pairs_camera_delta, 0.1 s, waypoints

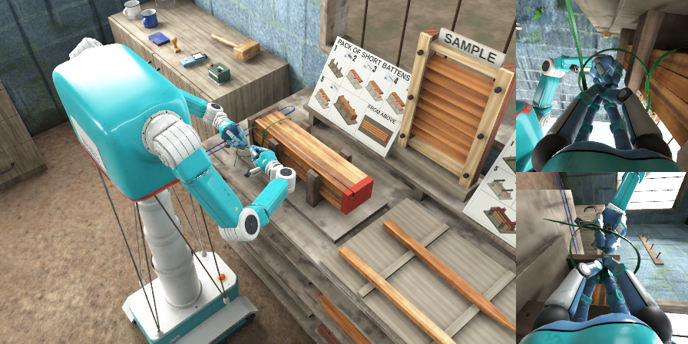R -16 -83 1710, -51 -52 68, 55 -81 -21, 0, tips 0 -4 125, 7 0 127, 0 4 127, -7 0 125. L -55 -102 1728, 58 60 -55, 53 22 82, 0, tips 0 4 122, 7 0 127, 0 -6 126, -8 0 128. Base. Camera 2093, -6 -70 -71

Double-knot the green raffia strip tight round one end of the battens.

R: position x=+3 y=+1 z=+0 rotation rx=-0.1 ry=+0.4 rz=+0.2 thumb thumb_x=+0 thumb_y=+18 thumb_z=-11 index index_x=-27 index_y=+0 index_z=-18 middle middle_x=+0 middle_y=-27 middle_z=-17 ring ring_x=+24 ring_y=+0 ring_z=-17 | L: position x=-2 y=+0 z=+1 rotation rx=+0.0 ry=+0.1 rz=+0.2 grip=+25 thumb thumb_x=+0 thumb_y=+16 thumb_z=+1 index index_x=+14 index_y=+0 index_z=-5 middle middle_x=+0 middle_y=-14 middle_z=-3 ring ring_x=-11 ring_y=+0 ring_z=-3 | base forward=+0 left=+0 turn_left=+0.0
